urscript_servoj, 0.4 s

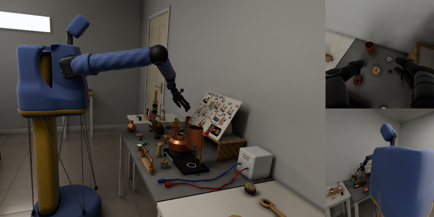R joints 106 31 -119 98 -39 -18 -133, 969 -64 231, 60 24 -77, 32 -95 -5, 80, tips 0 -52 177, 15 50 178, -15 50 178. Torso joints 723. Base. Camera 150 -1737 656, 34 91 -23, 94 -33 7
servoj([1.8492, 0.5386, -2.0692, 1.7190, -0.6838, -0.3100, -2.3227])
rq_move(122)
set_thumb([0.000, -0.052, 0.177])
set_index([0.015, 0.050, 0.178])
set_middle([-0.015, 0.050, 0.178])
set_torso([0.723])
set_base([0.000, 0.000, 0.0000])

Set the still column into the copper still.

servoj([1.7295, 0.4521, -2.0964, 1.5947, -0.4684, -0.3879, -2.5001])
rq_move(121)
set_index([0.015, 0.051, 0.178])
set_base([0.000, 0.000, 0.0006])
